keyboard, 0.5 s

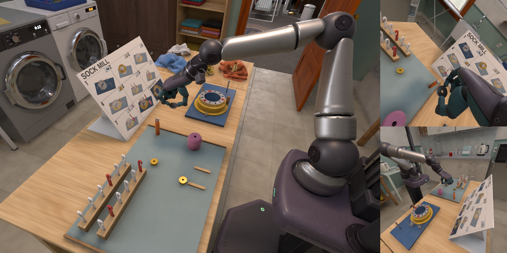R -32 460 612, -1 100 0, -100 0 7, 16, tips 17 24 107, 18 65 108, 6 45 64, -10 43 57, -22 41 52. Base. Camera 624, 5 67 74, 100 -7 0

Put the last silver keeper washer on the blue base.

> d102 f56 w92 q1 x15
